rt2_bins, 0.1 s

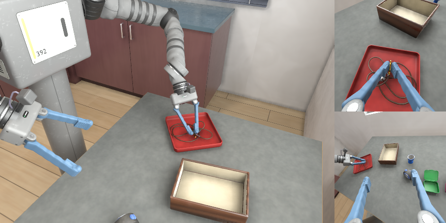R 457 -223 257, 59 50 -64, 57 -82 -12, 124. L 553 204 34, 55 -35 -76, -66 -74 -14, 4. Camera 864 -479 692, -43 67 -60, 84 54 1

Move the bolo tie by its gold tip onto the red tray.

0 128 128 128 128 128 128 0 128 128 128 128 128 128 209
